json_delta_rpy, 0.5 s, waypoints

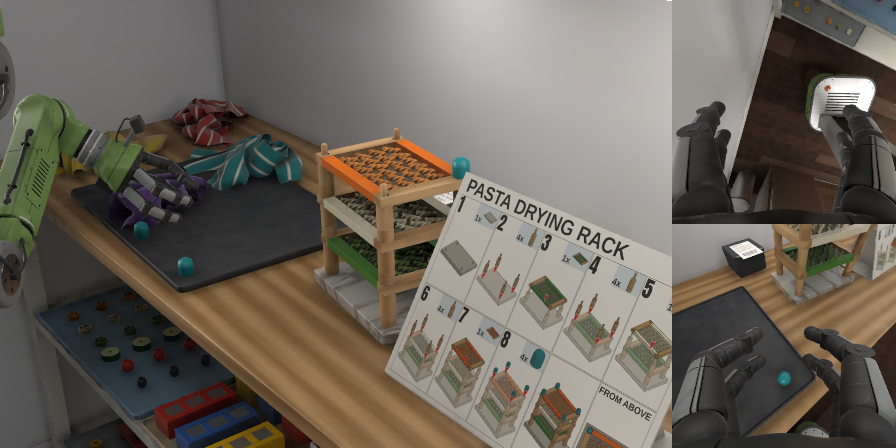R 398 -266 140, 45 -69 -57, -83 -55 0, 45, tips 18 -30 147, 18 30 147, -18 30 147, -18 -30 146. L 246 437 68, 0 0 -100, 0 -100 0, 126, tips 18 74 147, 18 -74 147, -18 -74 147, -18 74 147. Base. Camera -744 -1438 803, 73 55 -41, 58 -81 -5

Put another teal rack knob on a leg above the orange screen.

{"right": {"position": {"x": -0.3, "y": -1.0, "z": -61.3}, "rotation": {"roll": 0.3, "pitch": 0.1, "yaw": 0.1}, "thumb": {"thumb_x": 0.0, "thumb_y": -0.1, "thumb_z": -0.2}, "index": {"index_x": 0.0, "index_y": -0.1, "index_z": 0.0}, "middle": {"middle_x": 0.0, "middle_y": -0.1, "middle_z": -0.1}, "ring": {"ring_x": 0.0, "ring_y": -0.1, "ring_z": -0.1}}, "left": {"position": {"x": -0.1, "y": 0.2, "z": 0.0}}, "base": {"forward": -0.2, "left": -0.1, "turn_left": 0.0}}
